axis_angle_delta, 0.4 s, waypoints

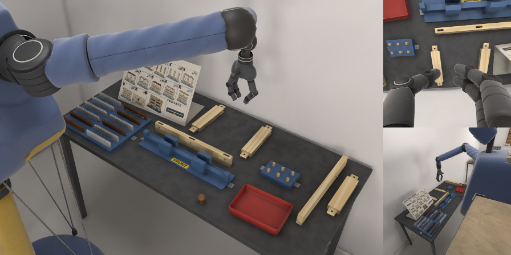R 827 -470 259, -1 0 -100, 10 99 0, 28, tips 0 -26 176, 15 25 178, -15 25 178. Base. Camera -479 -1218 1331, 61 47 -64, 62 -79 0

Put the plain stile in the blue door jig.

position: 0.0 0.0 0.0; rotation: 0.83 -0.53 0.16 0.1; gripper: 2.9; thumb: 0.0 0.0 0.0; index: 0.0 0.1 0.0; middle: 0.0 0.1 0.0
base: 0.3 6.4 0.6
